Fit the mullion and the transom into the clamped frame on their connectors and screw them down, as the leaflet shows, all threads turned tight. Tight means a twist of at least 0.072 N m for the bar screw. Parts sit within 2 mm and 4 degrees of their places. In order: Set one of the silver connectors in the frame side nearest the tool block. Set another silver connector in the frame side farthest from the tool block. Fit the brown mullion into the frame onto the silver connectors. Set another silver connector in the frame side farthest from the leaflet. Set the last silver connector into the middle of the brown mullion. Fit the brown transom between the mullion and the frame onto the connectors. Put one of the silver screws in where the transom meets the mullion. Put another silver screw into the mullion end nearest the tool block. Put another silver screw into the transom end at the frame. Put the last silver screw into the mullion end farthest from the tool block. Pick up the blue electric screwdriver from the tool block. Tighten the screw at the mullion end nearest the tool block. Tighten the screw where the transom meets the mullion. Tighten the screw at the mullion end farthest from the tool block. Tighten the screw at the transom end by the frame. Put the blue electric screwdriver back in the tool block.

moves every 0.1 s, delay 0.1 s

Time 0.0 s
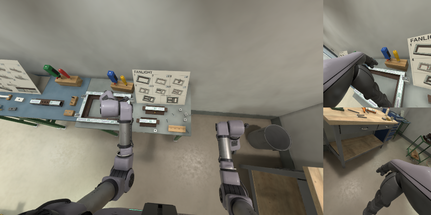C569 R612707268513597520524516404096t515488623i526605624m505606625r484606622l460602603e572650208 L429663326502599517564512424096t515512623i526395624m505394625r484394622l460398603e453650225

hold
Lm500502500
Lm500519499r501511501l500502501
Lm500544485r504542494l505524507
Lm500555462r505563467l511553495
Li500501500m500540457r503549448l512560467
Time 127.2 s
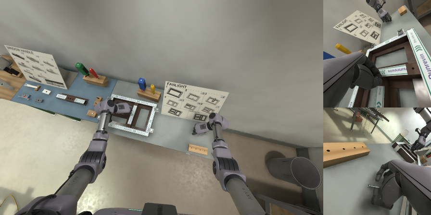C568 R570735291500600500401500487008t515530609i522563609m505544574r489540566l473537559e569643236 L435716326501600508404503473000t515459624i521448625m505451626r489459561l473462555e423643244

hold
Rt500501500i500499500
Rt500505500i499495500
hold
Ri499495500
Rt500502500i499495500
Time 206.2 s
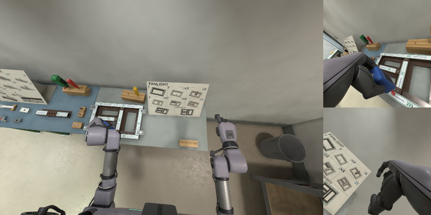C569 R576662290510579561492440580031t515514610i524578611m505543574r489540566l473538560e562642162 L414675287502600501573499432036t515479624i523428625m505428625r488434622l468433609e437650192

hold
hold
L501505498
hold
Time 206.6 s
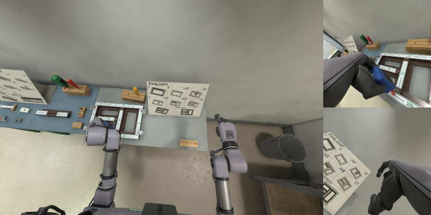C569 R576662290510579561492440580031t515514610i524578611m505543574r489540566l473538560e562642162 L414675287502600501573499432036t515479624i523428625m505428625r488434622l468433609e437650192

L501505498499501500500
L500504499
hold
hold
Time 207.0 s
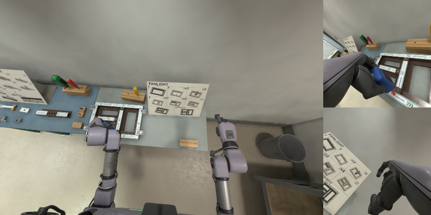C569 R576662290510579561492440580031t515514610i524578611m505543574r489540566l473538560e562642162 L414676287502600501573499431036t516479624i523428625m505428625r488434622l468433609e437650191

L501505499
hold
L501505499500501499500t503459484m500514495
hold
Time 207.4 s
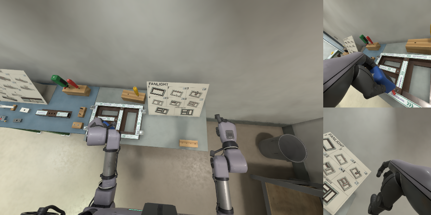C569 R576662290510579561492440580031t515514610i524578611m505543574r489540566l473538560e562642162 L414676287502600501573499431036t518479624i523428625m505429625r488434622l468433609e437650192

L500499500500500500500t500459485m500513496
hold
L501500501
Lt497459484m500511496
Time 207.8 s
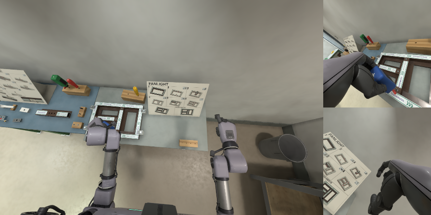C569 R576662290510579560492440580031t515514610i524578611m505543574r489540566l473538560e562642162 L414675287502600501574499432035t520479625i523428625m505430625r488434622l468433609e437650192

hold
L500500501500500500500
L500499500500493500500
L500498500500486500500
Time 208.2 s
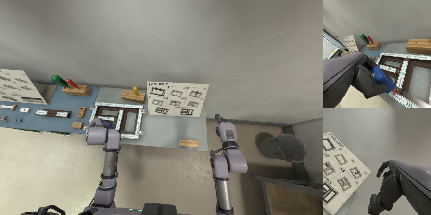C569 R576662290510579561492440580031t515514610i524578611m505543574r489540566l473538560e562642162 L415676287502600501574499433036t517479625i523428625m505429625r488434622l468433609e438650192

L501495500500483500500m500515495
L499490501500484500500
L494483504500491500500t507461485
L485482509
